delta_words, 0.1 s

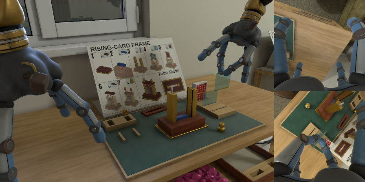R 306 203 711, -43 89 -17, -42 -3 90, 0, tips 0 -10 179, 129 0 170, 0 9 179, -125 0 172. L -192 221 342, 8 100 6, -5 7 -100, 195, tips 0 110 179, 110 0 179, 0 -110 179, -110 0 179. Base. Camera 1127, -2 35 94, 100 5 0

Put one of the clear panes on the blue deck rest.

R left 1 up 35 near 1 tipaway 0t500506497i495500502m500491495r504500502 L right 0 B500500500
